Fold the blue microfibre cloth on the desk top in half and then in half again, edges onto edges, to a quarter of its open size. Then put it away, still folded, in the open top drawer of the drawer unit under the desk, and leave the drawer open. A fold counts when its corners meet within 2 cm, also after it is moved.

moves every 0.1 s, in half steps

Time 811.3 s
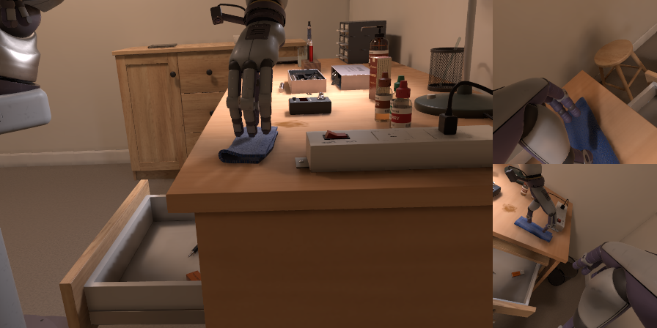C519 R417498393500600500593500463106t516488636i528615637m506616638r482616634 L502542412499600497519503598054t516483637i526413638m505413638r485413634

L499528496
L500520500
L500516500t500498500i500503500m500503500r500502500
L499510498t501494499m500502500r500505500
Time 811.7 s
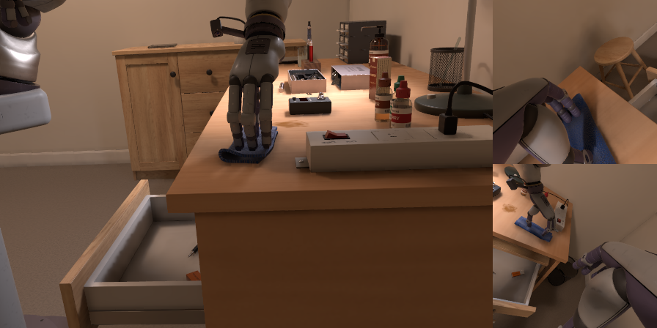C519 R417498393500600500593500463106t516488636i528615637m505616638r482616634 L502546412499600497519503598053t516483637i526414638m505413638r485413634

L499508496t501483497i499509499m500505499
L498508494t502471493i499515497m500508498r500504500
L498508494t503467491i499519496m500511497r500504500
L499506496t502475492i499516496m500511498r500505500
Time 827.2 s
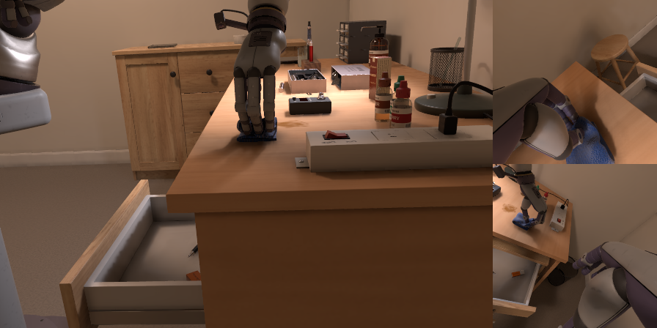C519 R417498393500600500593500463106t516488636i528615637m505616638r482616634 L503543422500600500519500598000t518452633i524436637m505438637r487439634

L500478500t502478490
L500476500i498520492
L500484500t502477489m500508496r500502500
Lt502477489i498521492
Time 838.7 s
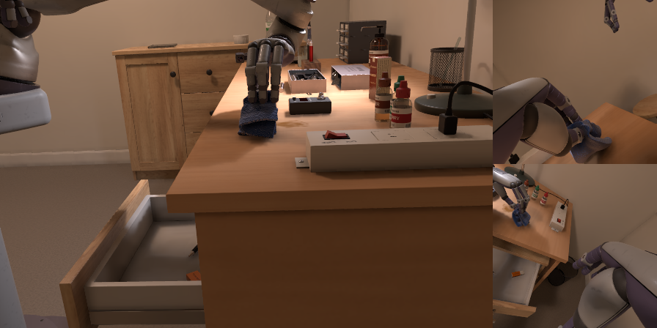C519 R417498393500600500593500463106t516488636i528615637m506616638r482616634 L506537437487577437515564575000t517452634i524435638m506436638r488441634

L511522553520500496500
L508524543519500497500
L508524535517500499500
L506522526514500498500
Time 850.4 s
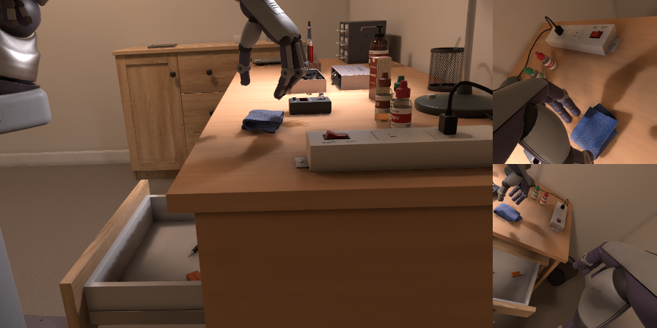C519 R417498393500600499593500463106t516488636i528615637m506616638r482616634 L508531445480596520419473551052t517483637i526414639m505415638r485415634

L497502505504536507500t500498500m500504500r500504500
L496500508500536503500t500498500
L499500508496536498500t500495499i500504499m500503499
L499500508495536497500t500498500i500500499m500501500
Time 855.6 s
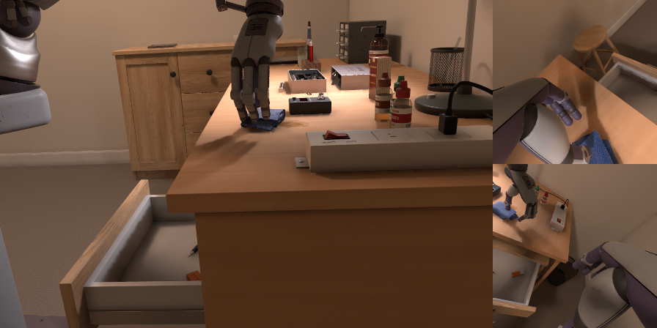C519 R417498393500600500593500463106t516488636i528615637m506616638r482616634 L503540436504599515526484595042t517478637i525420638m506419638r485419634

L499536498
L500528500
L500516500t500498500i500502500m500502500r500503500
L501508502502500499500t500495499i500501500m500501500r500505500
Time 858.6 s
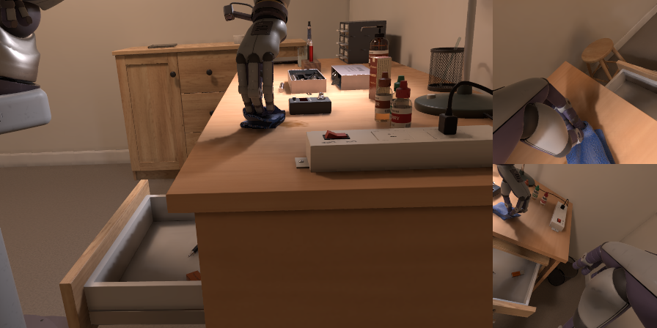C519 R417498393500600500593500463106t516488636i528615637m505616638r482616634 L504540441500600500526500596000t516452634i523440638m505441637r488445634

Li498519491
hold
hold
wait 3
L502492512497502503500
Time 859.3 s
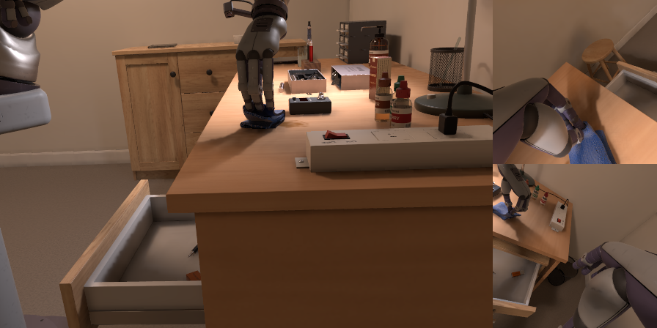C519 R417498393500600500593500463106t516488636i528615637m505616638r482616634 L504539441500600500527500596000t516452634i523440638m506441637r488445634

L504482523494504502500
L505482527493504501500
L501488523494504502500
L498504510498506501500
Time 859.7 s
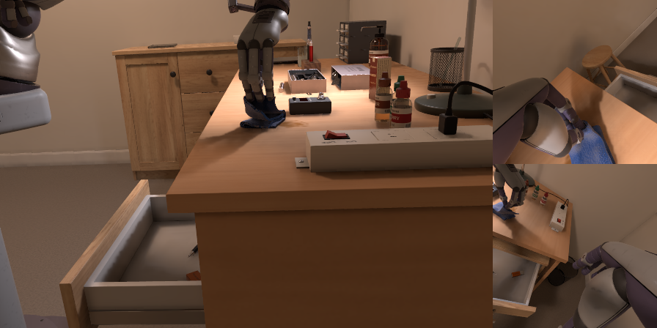C519 R417498393500600500593500463106t516488636i528615637m506616638r482616634 L505536446499600495530505595000t516452634i523440638m506441637r488445634

L495516497502508499500t504474487
L493522488504506499500
L493522485504502499500
L497518487504500499500
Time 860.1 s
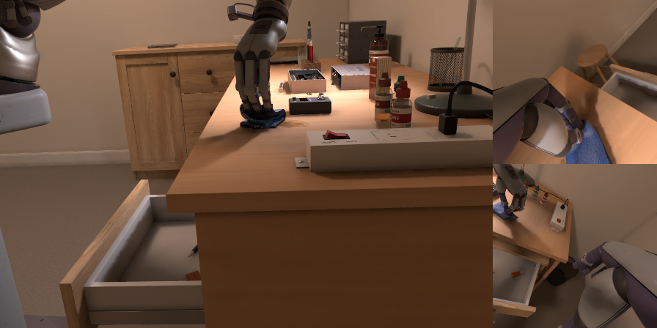C519 R417498393500600500593500463106t516488636i528615637m506616638r482616634 L504540444499600498533502594000t516452634i523440638m505441637r488445634

L499510490504500499500
hold
L499502498502500499500i498520491
hold
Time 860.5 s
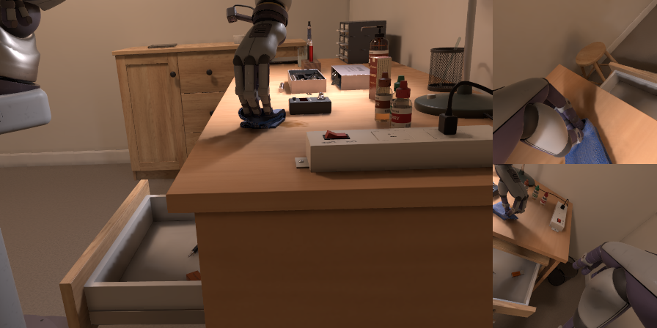C519 R417498393500600500593500463106t516488636i528615637m505616638r482616634 L503541443500600500533500594000t516452634i523440638m506441637r488445634

hold
hold
Lt505474487
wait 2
L503492503498498501500
L505482509496496501500
L506482513496496501500
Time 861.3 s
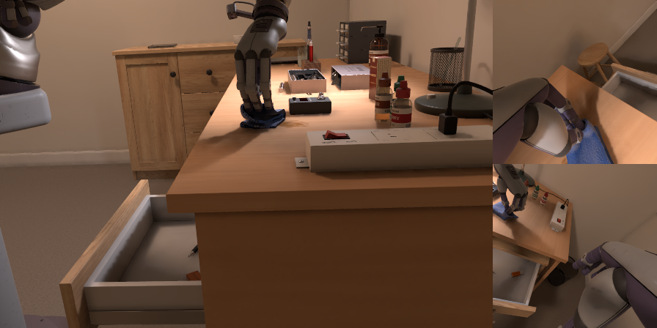C519 R417498393500600500593500463106t516488636i528615637m505616638r482616634 L504539444500600498531502595000t516452634i523440638m506441637r488445634

L506490513497496503500r500501500
L505504509500496500500
L502518506503496497500
L500520500504498499500
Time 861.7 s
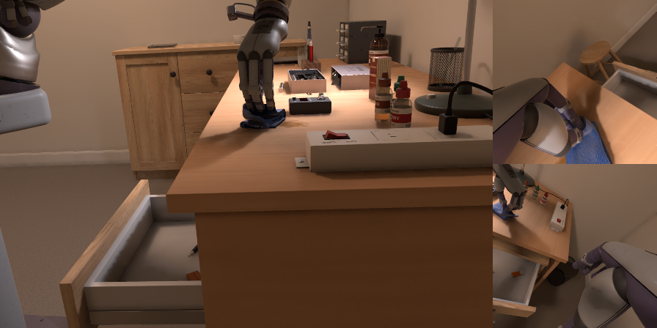C519 R417498393500600500593500463106t516488636i528615637m506616638r482616634 L505541446500600499529501596000t516451634i523440638m505441637r488446634

L500514494t505475488
L498508488500500500500t504480491i499516493m500507497r500498500
L496504485496500501500t502493498i499507497m500502499r500495500
L497502487494500502500t501510502i501495500m500494501r499490500
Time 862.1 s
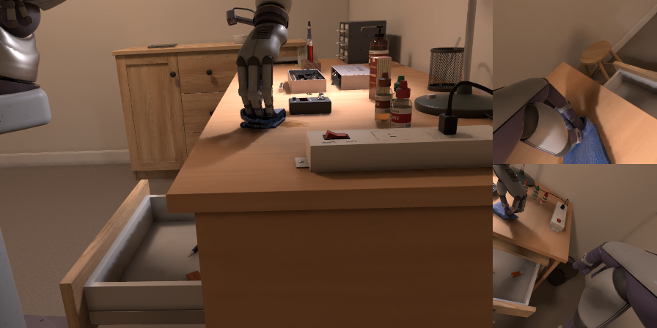C519 R417498393500600500593500463106t516488636i528615637m506616638r482616634 L504542443499600497529503596000t515452634i523440638m506440637r488443634

L499500493494500502500t501508503i500498500m500498501r499493500
L498500494493500501500t502515503i501493500m500493500r499492500
L498498494493500501500t501506501i500498500m500498500r500497500
L499498496494500502500t500507500i501493500m500493500r499493500
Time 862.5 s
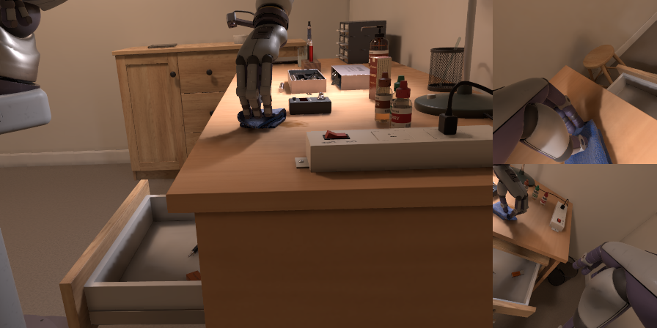C519 R417498393500600500593500463106t516488636i528615637m505616638r482616634 L504542442498600493529508596013t517464637i524434638m505434638r487434634

L499498496494500502500t500500499i500499500m500499500r500499500
L499500496496500501500t500505500i501495500m500495500r499494500
L498498494t500508500i501493500m500492500r499492500
L498488494506500498500
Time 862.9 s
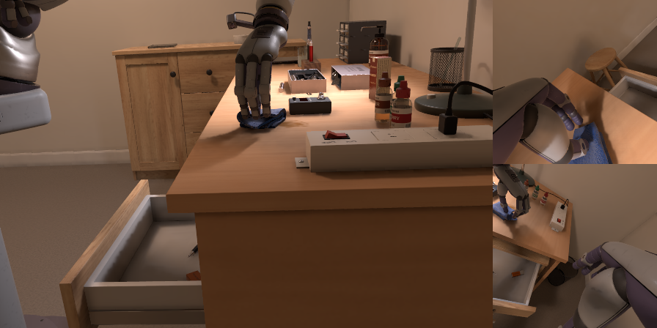C519 R417498393500600500593500463106t516488636i528615637m506616638r482616634 L503541440497600491528510595026t517470637i524427638m506427638r486426634

L499476496515500496500t500501500i500499500m500500499r500500499
L501468502515500496500t500503500i500497500m500498500r500497500
L502464509510500497500t500501500i500499500m500499500r500499500
L504470520t500507500i501493500m500493500r499493500
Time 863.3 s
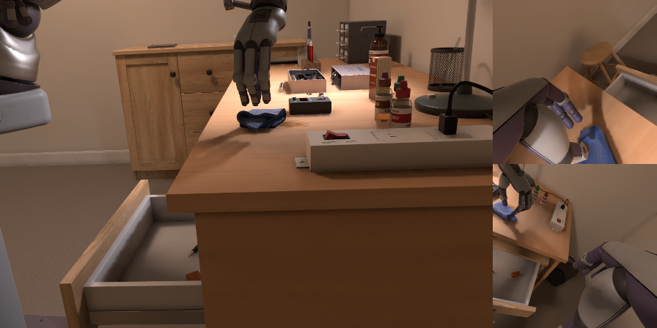C519 R417498393500600500593500463106t516488636i528615637m505616638r482616634 L504534442500600500529500596032t517473637i525424638m506424638r486424634

L505478527
L504488523t500504500
hold
L501500502
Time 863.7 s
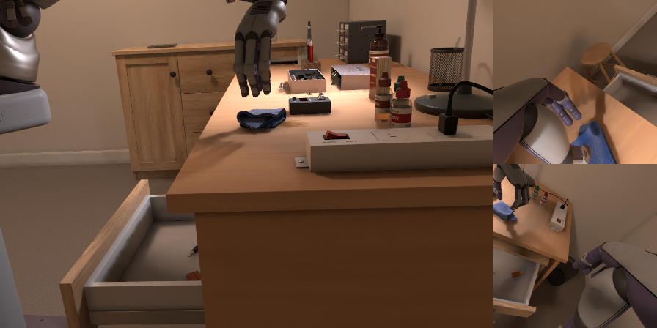C519 R417498393500600500593500463106t516488636i528615637m506616638r482616634 L504532446500600500529500596042t517477637i525419638m505419638r486419634

hold
L500502500
L498506488507498499500
L499510474516498497500i500501500
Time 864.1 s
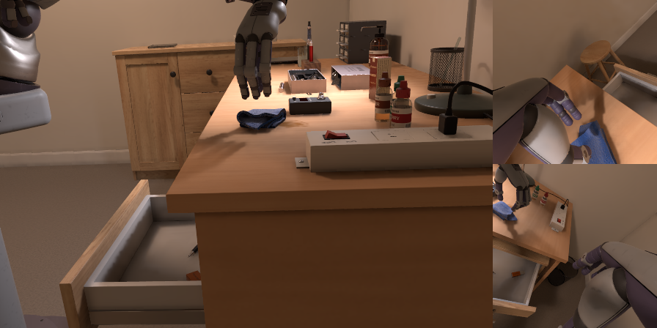C519 R417498393500600500593500463106t516488636i528615637m505616638r482616634 L504533444500600503528497596042t517477637i525419638m505419638r486419634

L497516463523498493500
L497522456526498491500
L497526463520500493500
L499532480512500495500
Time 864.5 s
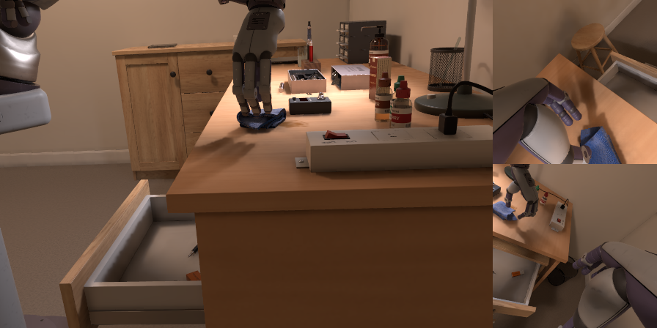C519 R417498393500600499593500463106t516488636i528615637m506616638r482616634 L504538437505598519527480594042t516478637i525420638m505419638r486419634

L500530494
L499528498
L496524501500500500500
L491520502
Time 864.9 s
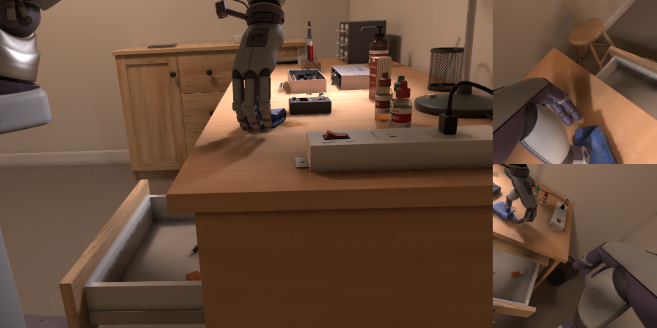C519 R417498393500600500593500463106t516488636i528615637m506616638r482616634 L503544437506598521526479594042t516478637i525420638m505419638r486419634

L490514503
L488510505t500498500i500502500m500501500r500501500
L493506504502500499500t500497500r501506500
L497502503504500499500t501490499i500506499m500503500r501507500
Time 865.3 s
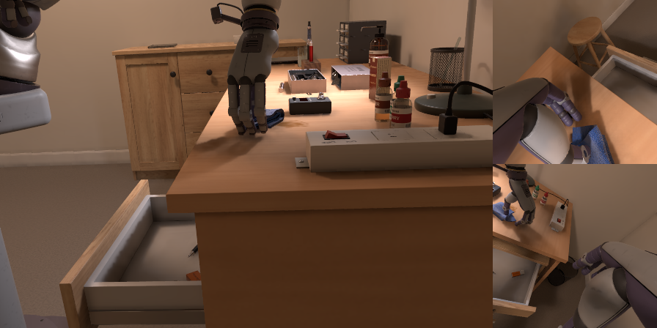C519 R417498393500600500593500463106t516488636i528615637m506616638r482616634 L502546437506597521526478594039t516476637i525422638m506420638r486422634

L501502504507500499500t502480496i499511498m500506499
L501502504507500499500t503474493i499515496m500508498r500503500
L501502504506500498500t503473490i499516495m500510497r500504500
L500502503506500498500t502479491i499514495m500509497r500505500
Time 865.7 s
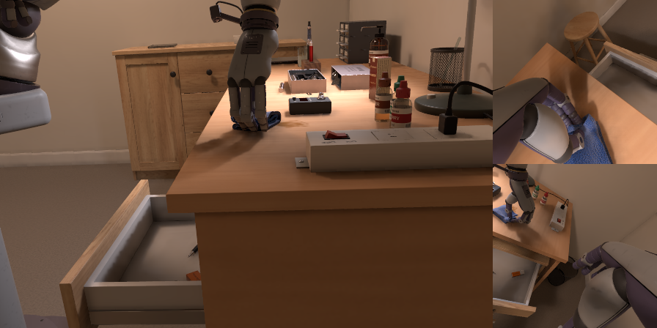C519 R417498393500600500593500463106t516488636i528615637m506616638r482616634 L502546439507596526526473593006t518454632i524435635m506430635r486428634

L501500504506500498500t502484494i499511497m500507499
L501500504506500498500i499512496m500505499r500504500
L502500506500500500500t502484493i499513496m500505499r500503500
L502498506493500504500t502482492i499515495m500506498r500504500
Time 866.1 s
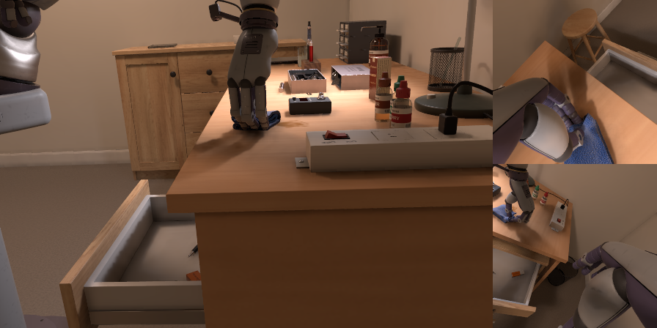C519 R417498393500600500593500463106t516488636i528615637m505616638r482616634 L502546439508596527526472592003t518453632i524434636m505433635r487433634

L503496510484500506500i499516495m500507498r500503500
L502496512474500506500r500503500
L503496510471500509500t502481491i499517494m500507498r500502500
L503496510472500508500t502480491r500502500
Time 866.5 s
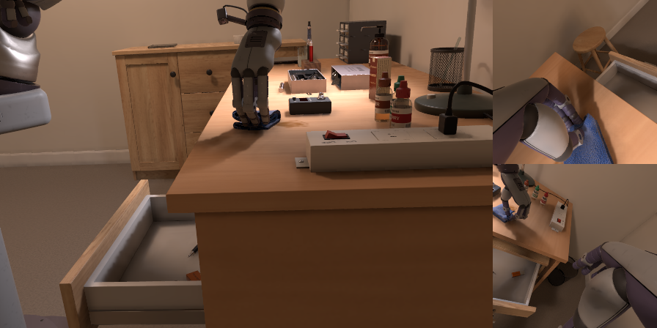C519 R417498393500600500593500463106t516488636i528615637m506616638r482616634 L503545441502600509527490596002t518453633i524435637m506435636r487436634

L502498506481500505500i499518493m500507498r500502500
L501498502490500503500t502479491r500502500
L500502500496500501500m500508497
Li498519493r500501500
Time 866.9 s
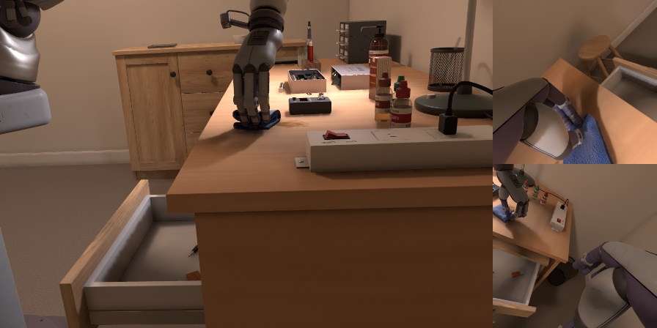C519 R417498393500600500593500463106t516488636i528615637m505616638r482616634 L503544441501600502527498596001t518452633i524434637m506435637r487438633

L500500500t502479490r500501500
Li498520492m500509496r500502500
Lt502478490i498521492
L501502492
L500502479500498500500
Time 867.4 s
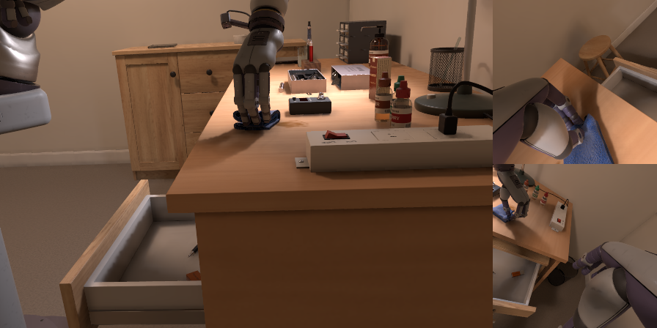C519 R417498393500600500593500463106t516488636i528615637m506616638r482616634 L503545440501600502527498596001t518453634i524435638m506436637r487440633

L503502463500494500500t502477489m500509496r500501500
L505502454500494500500
L506502448500494500500i498521491
L506502448500492500500
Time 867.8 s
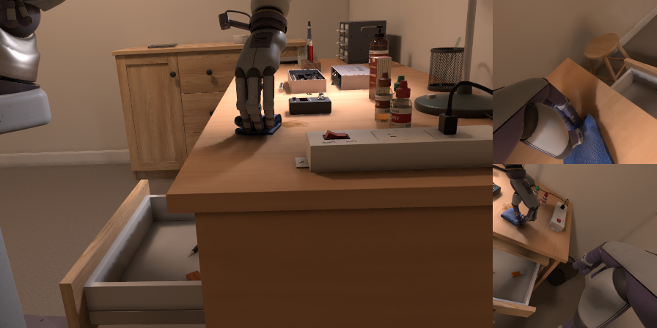C519 R417498393500600499593500463106t516488636i528615637m506616638r482616634 L504545430500600502522498598001t518453634i524435638m505436637r488441633

L507500447500492500500
L507500447500494500500
L505500454499494498500
L503502466
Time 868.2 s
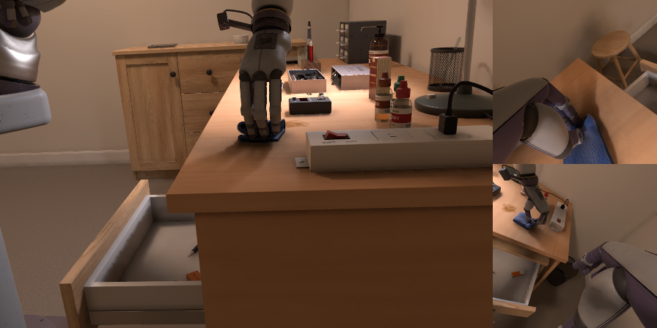C519 R417498393500600499593500463106t516488636i528615637m505616638r482616634 L505545419500600502517498599001t518453634i524435638m505436637r488441633

L503498479497498500500
L501492492496498501500
L500486500
L501482502
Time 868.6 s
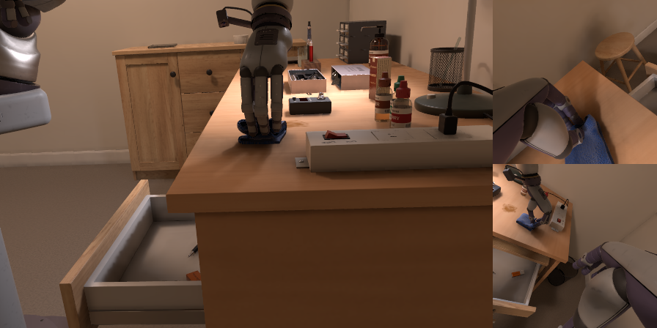C519 R417498393500600500593500463106t516488636i528615637m505616638r482616634 L505543417500600501516499599001t518452634i524435638m505436637r488441633

L500478500
L500476500
L500484500
L500494500
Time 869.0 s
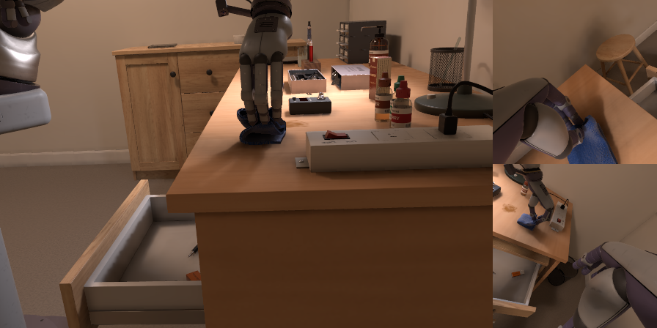C519 R417498393500600500593500463106t516488636i528615637m506616638r482616634 L506539417500600500516500599001t518452634i524435638m505436637r488441633

hold
hold
L502488514496500501500
L506474529490500501500
L509470545484500503500
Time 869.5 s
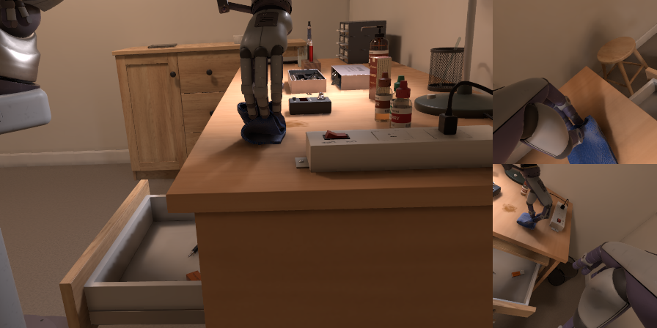C519 R417498393500600500593500463106t516488636i528615637m506616638r482616634 L506536420500600497516503599001t518452634i524435638m505436637r488441633

L508480553483502504500
L510496562478500505500
L512512563475500505500
L512522561475500505500
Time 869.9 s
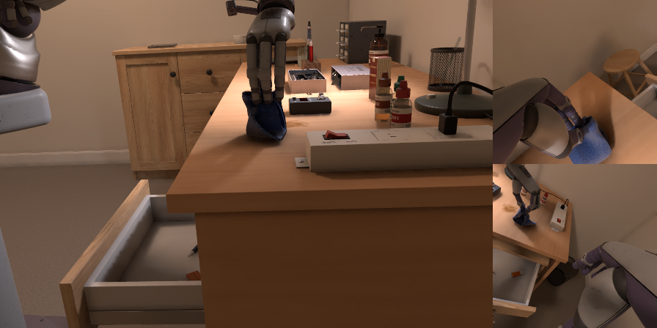C519 R417498393500600500593500463106t516488636i528615637m506616638r482616634 L508534432497598481516519597000t518452634i524435638m506436637r488441633

L510526555477500504500i498522491m500510496
L509528548480500504500
L507526539484500503500
L504528533487500503500t503477489r500501500
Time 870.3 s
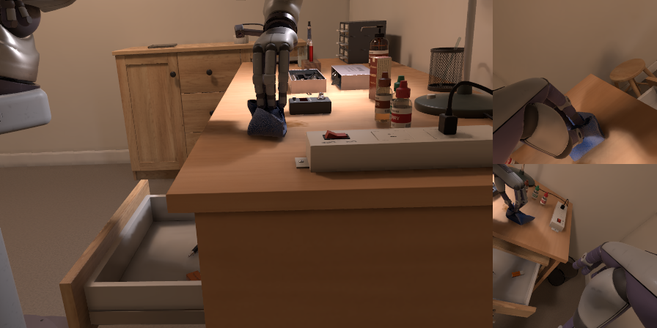C519 R417498393500600500593500463106t516488636i528615637m505616638r482616634 L510540442495594467516534593000t518452634i524435638m506436637r488441633

L505528527487500503500
L503524519491500502500
L501516510496500501500
L500510506t501484494i499517494m500507497r500498500
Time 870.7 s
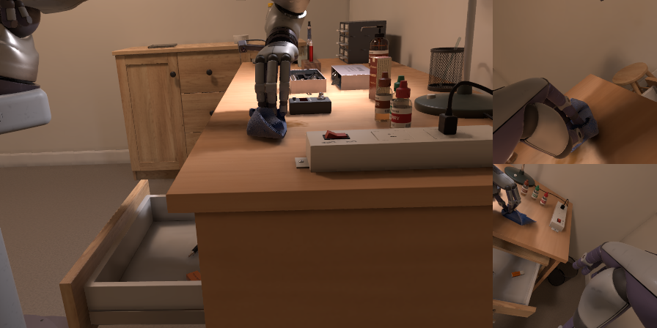C519 R417498393500600500593500463106t516488636i528615637m506616638r482616634 L510545446493592460515540590000t518452634i524434639m505436638r488442633

L501504504t499500500i499507497m500502499r499494500
L501500504t499512503i500499499m500497500r499491500
L501500504i500500499m500499500r499494500
L501500504t499516503i501494500m500494500r499492500
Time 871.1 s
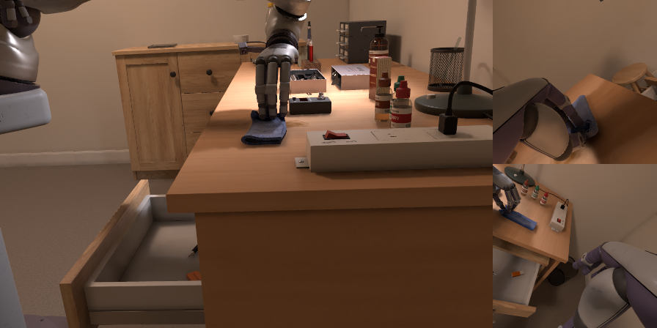C519 R417498393500600500593500463106t516488636i528615637m505616638r482616634 L510545447493591460515540590010t517461636i524434638m506434638r487434633

L501500504t499508501i500497500m500497500r500497500
L501500504t500508500i501493500m500493500r499493500
L501500504t500501500i500499500m500499500r500498500
L501500504t500507500i501494500m500494500r499494500
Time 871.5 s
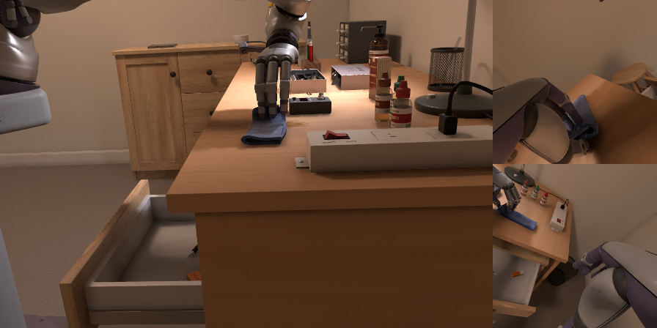C519 R417498393500600500593500463106t516488636i528615637m505616638r482616634 L511545448493591460515540590024t517469637i524428638m505428638r486428634

L502500506t500504500i500498500m500498500r500498500
L502500506t500511500i501493500m500492500r499493500
L501500504t500506500i500498500m500498500r500498500
L500488503509500498500t500511500i500495500m500495500r500495500
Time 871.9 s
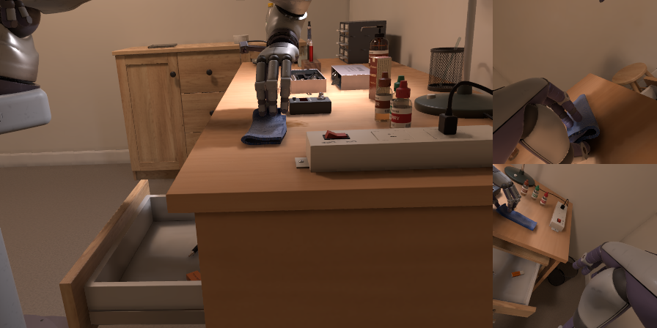C519 R417498393500600500593500463106t516488636i528615637m505616638r482616634 L511545449493592460515540590035t517474636i525423638m506422638r486422634

L500476503519500497500i500498500m500498500r500498500
L499466498526500497500t500506500i500496500m500496500r500496500
L499464496532500494500t500500501i500497500m500497500r500497500
L499468480535500494500t500501500i500495500m500495500r500495500
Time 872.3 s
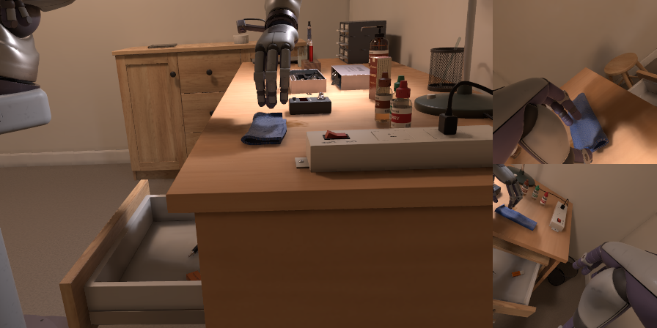C519 R417498393500600500593500463106t516488636i528615637m505616638r482616634 L511538450496597478516523596046t516482637i525419638m505419638r485419634

L501476467535500494500t500500501
L502482462529500494500t500502500i500496500m500496500r500495500
L500488466519500495500t500502500
L500496479509500498500i500498500r500498500
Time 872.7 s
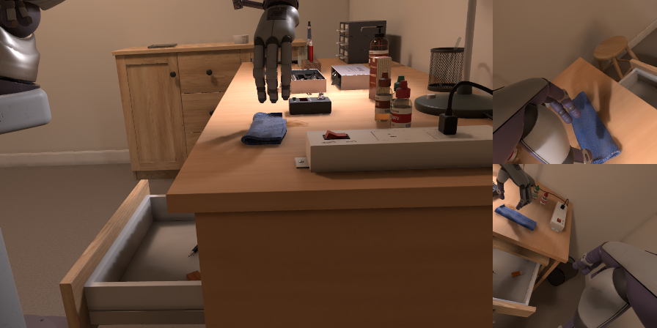C519 R417498393500600499593500463106t516488636i528615637m506616638r482616634 L511534443500600499516501599052t516483637i526415638m506414638r485413634

L500500494503500500500
hold
hold
L493510477
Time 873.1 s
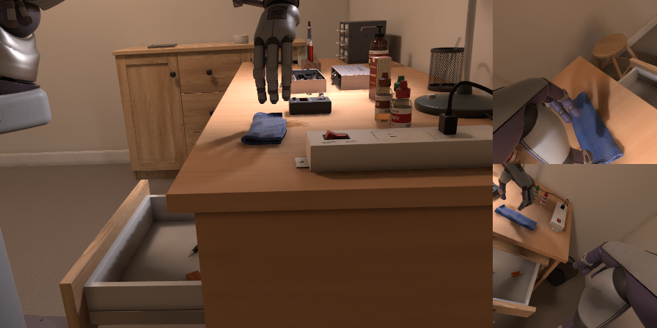C519 R417498393500600500593500463106t516488636i528615637m506616638r482616634 L511534443500600500516500599054t516484637i526414638m506414638r485413634

L487520456497498500500
L486526449496498501500
L490526454496498501500
L491528468497498500500
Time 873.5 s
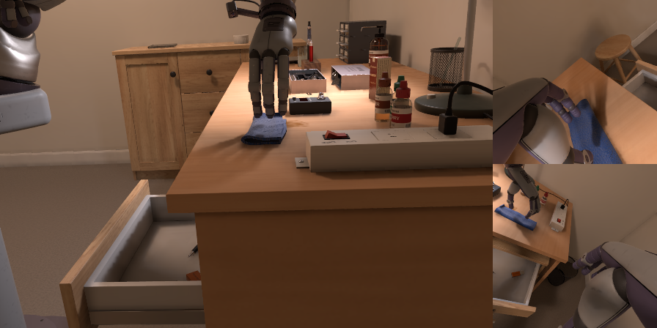C519 R417498393500600500593500463106t516488636i528615637m505616638r482616634 L509540433499600498515502599054t516484637i526414638m506414638r485413634

L496526485497498500500
L499524496
L500524500
L500520500
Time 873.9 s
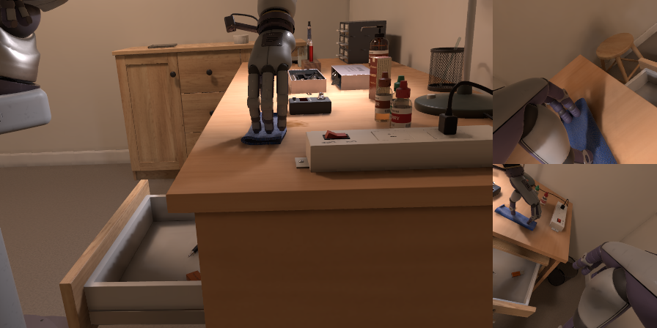C519 R417498393500600500593500463106t516488636i528615637m506616638r482616634 L508545431499600496514504599054t516484637i526414638m506414638r485413634

L500514500t500497500i500503500m500502500r500503500
L499512498t501491499i500504499m500503499r501506500
L499510496t501482498i499509499m500506499
L499510493t502470494i499515498m500509498r500504500
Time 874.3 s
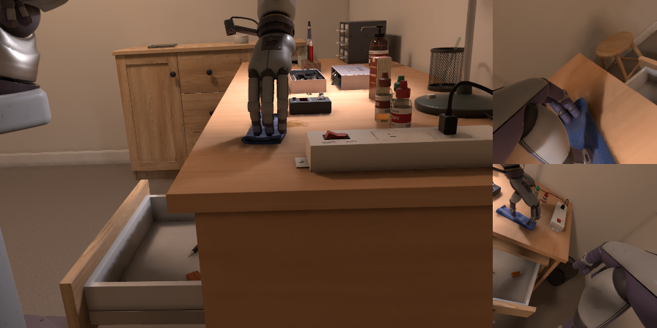C519 R417498393500600500593500463106t516488636i528615637m506616638r482616634 L508546430500600497514503599045t517479636i525418637m506416637r485418634

L496510493t503467491i499518497m500511498r500504500
L496508493t502475492i499516496m500511498r501506500
L498506494t501488496i499511497m500509499r501508500
L499504496t500496500i499507499r501507500
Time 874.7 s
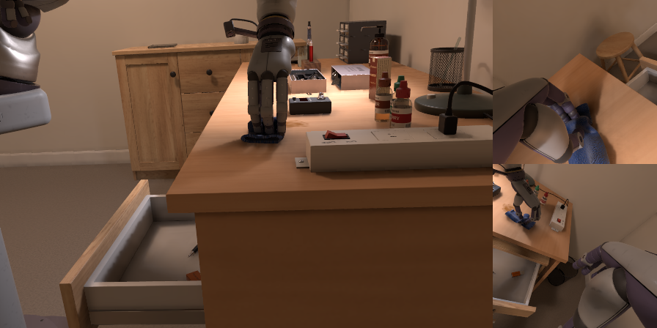C519 R417498393500600500593500463106t516488636i528615637m505616638r482616634 L508547429500600496514504599007t519453631i524431636m505428635r486424634

L499504496t500497500m500504500r501506500
L499504493t500498500r500505500
L499504493t499501501i500504500m500502501r500504500
Lt499503502i500502500r500503500
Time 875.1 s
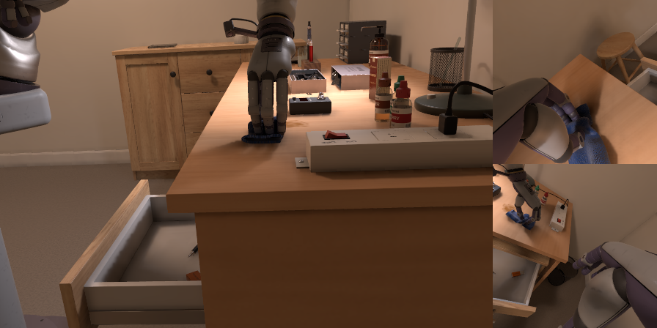C519 R417498393500600500593500463106t516488636i528615637m506616638r482616634 L508546428499600496514504599008t518456633i524432636m505431636r487431634

L499506498t499505502i500500501m500500501r500502500
Lt499505502r500502500
Lt499505502m500499501r500502500
Lt499505502i500499500
hold
Lt499505501i500498500m500498501r500499500
L499508498t499504502i500500501m500500501r500498500
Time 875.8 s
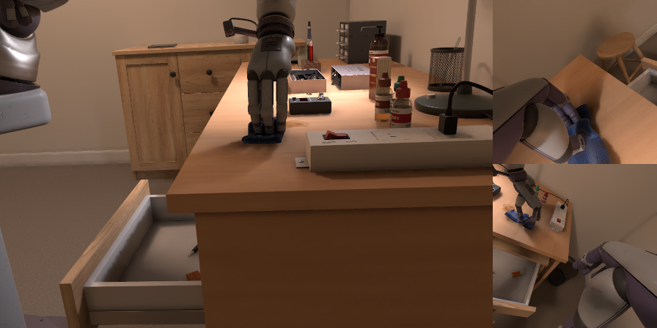C519 R417498393500600500593500463106t516488636i528615637m506616638r482616634 L508546427500600496514504599012t517461635i524432637m506432637r487434634

Lt500500501m500499500r500501500
Lt501488496i500506498m500502499r500501500
L499508498t502476490i499514495m500507498r500503500
Lt503472487i499517493m500509497
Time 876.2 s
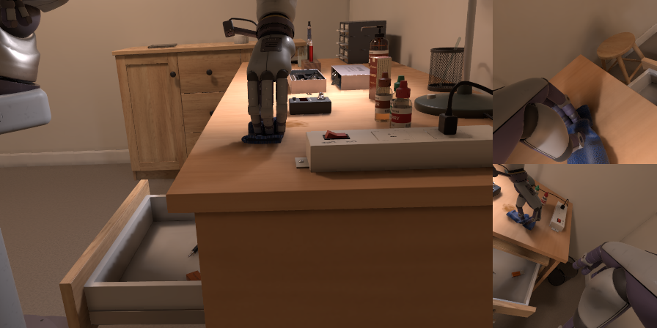C519 R417498393500600500593500463106t516488636i528615637m505616638r482616634 L508546427500600496514504599006t517456634i524435637m505434636r487435634

L499504498i499515494
L498500501
L498494501i499515494r500501500
L500486500m500508497
